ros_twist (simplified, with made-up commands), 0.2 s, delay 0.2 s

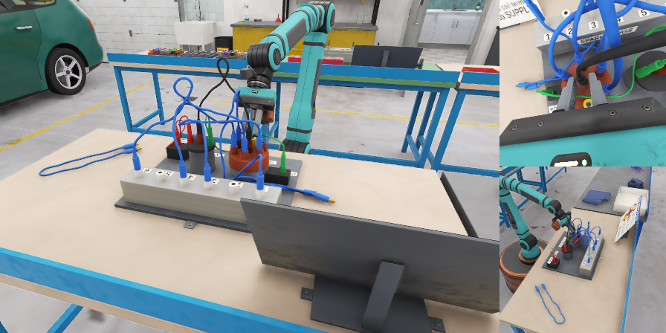R 566 -44 148, 64 2 -77, 7 -100 2, 23. Base. Camera 1303 219 485, -81 -29 -50, -34 94 0

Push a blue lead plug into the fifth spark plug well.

twist: {linear: {x: -0.113, y: -0.004, z: 0.136}, angular: {x: 0.00, y: 0.00, z: 0.00}}
gripper: {position: 0.023}
cmd_vel: {linear: {x: 0.000, y: 0.000}, angular: {z: 0.00}}
